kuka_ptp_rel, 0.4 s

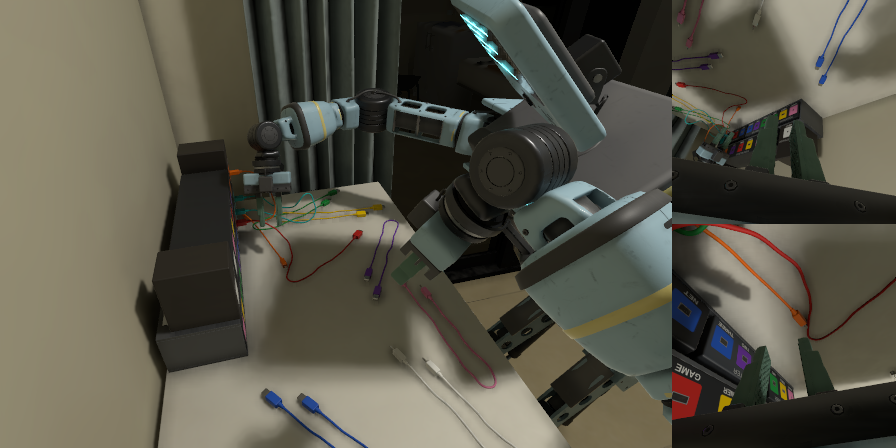R joints 130 49 -100 69 118 -76 -63, 633 -326 884, 8 41 -91, -98 20 1, 31. L joints 132 48 -62 112 -77 90 -165, 488 159 1092, 30 -41 -86, 80 60 -1, 14. Torso joints 326. Base. Camera 668 521 1433, -19 -81 -56, -97 25 -2

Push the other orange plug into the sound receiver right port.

R: PTP_REL {A1 -3.62, A2 -6.50, A3 2.92, A4 -4.35, A5 0.50, A6 -7.02, A7 -17.27}
L: PTP_REL {A1 0.04, A2 -0.04, A3 0.02, A4 0.04, A5 0.00, A6 0.03, A7 0.08}
